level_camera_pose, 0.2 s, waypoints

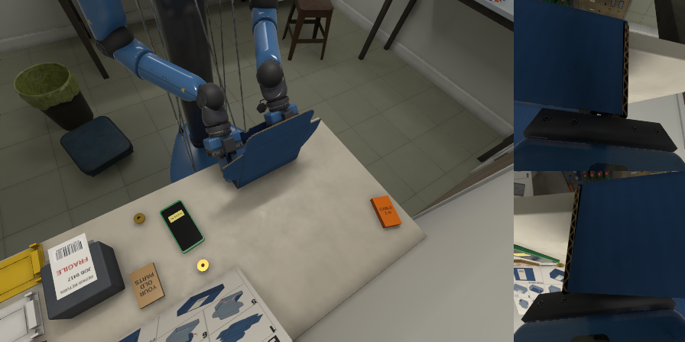R -31 624 339, 28 71 -65, 84 16 52, 19. L 147 625 454, 36 74 -58, 85 0 52, 13. Base. Camera 1453, 6 87 50, 100 -6 0
R492656335528571435584516552019 L537656364536574442585500552013 B500500500

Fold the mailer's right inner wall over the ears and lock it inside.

R492660335526570433584518551017 L537656363536571439586500551000
